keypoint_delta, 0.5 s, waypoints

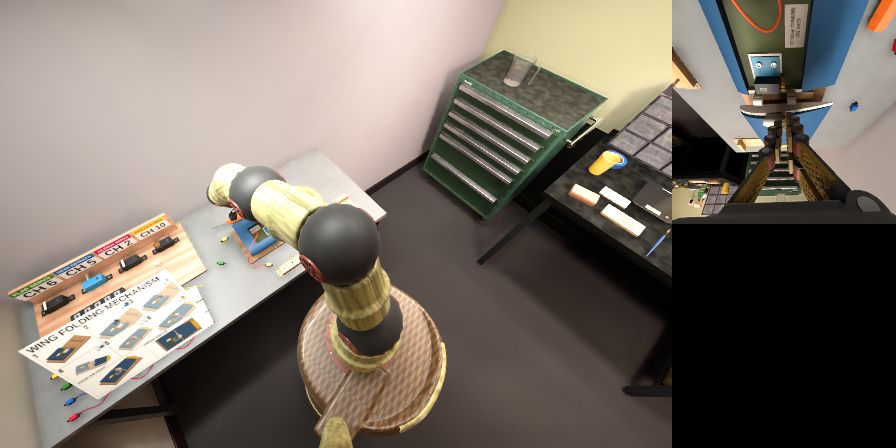R -246 922 640, 44 82 35, -63 1 78, 4. Base. Camera 1043, 0 85 52, 100 -1 0

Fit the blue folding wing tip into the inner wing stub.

R499501498496500506501499499 B500500500
